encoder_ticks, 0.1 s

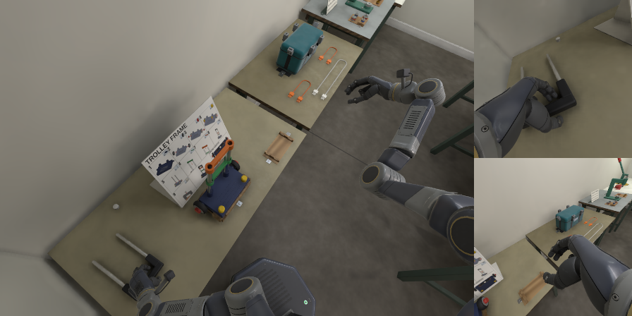R joints 35 46 23 72 27 -87 -1, 561 -499 429, 37 52 -77, 82 -58 0, 34, tips 15 22 125, 24 71 125, 6 72 125, -10 40 66, -22 39 60. L joints -2 22 86 49 24 -42 -69, 418 417 18, 12 -22 -97, -88 -48 0, 41, tips 15 -19 124, 24 -75 125, 7 -75 125, -10 -40 66, -21 -39 59. Torso joints 755. Base. Camera 270 245 1016, 38 -33 -87, -51 -86 10
2446,2576,2309,2868,2360,1058,2041,34,15,22,125,24,71,125,6,72,125,-10,40,66,-22,39,60,2026,2300,3025,2604,2325,1567,1264,41,15,-19,124,24,-75,125,7,-75,125,-10,-40,66,-21,-39,59,755,0,0,2048

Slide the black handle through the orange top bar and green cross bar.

2446,2576,2309,2868,2360,1058,2041,34,15,22,125,24,71,125,6,72,125,-10,40,66,-22,39,59,2025,2300,3026,2605,2325,1567,1265,36,15,-24,124,24,-70,125,7,-71,125,-10,-40,66,-21,-39,60,755,0,0,2048
